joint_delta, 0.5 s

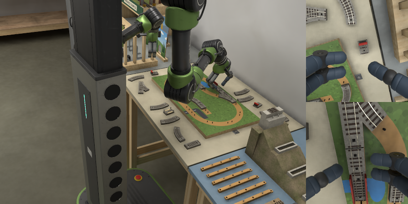R joints -28 2 100 -24 -69 -142, 504 -40 885, 2 0 -100, -99 13 -2, 36, tips 0 -27 129, 12 26 131, -12 26 131. L joints -4 -28 142 -35 -93 -125, 300 271 974, 0 0 -100, 50 87 0, 28, tips 0 23 130, 12 -22 131, -12 -22 131. Torso joints 699. Base. Camera -514 -960 1663, 47 69 -55, 84 -54 4

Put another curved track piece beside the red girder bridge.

R508554474417393642501t500500500i500500500m500500500 L500500500500500500501t500500500i500500500m500500500 B500500500
